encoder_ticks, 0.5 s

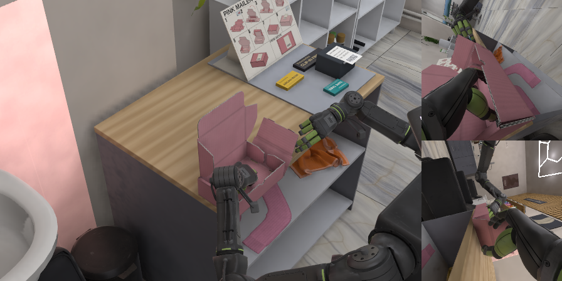R joints 36 44 -24 90 122 -69 -105, 507 -158 59, 49 63 -60, -40 78 49, 51, tips 15 13 124, 24 80 126, 6 80 125, -10 40 66, -21 39 60. L joints 54 33 -44 96 77 -72 -54, 537 91 15, 40 -6 -92, 3 100 -5, 80, tips 7 -1 124, 20 -96 125, 6 -96 125, -9 -41 65, -21 -39 59. Torso joints 251. Base. Camera -188 911 1175, 54 -53 -66, -71 -71 -1
2463,2547,1778,3076,3439,1267,856,51,15,13,124,24,80,126,6,80,125,-10,40,66,-21,39,60,2665,2428,1552,3139,2919,1233,1429,80,7,-1,124,20,-96,125,6,-96,125,-9,-41,65,-21,-39,59,251,0,0,2048

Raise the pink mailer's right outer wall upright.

2586,2451,1701,2942,3465,1212,1038,52,15,13,124,24,80,126,6,82,126,-10,40,66,-21,39,59,2654,2427,1547,3125,2922,1235,1415,81,15,1,124,24,-96,125,6,-96,125,-9,-41,65,-21,-39,59,250,0,0,2048
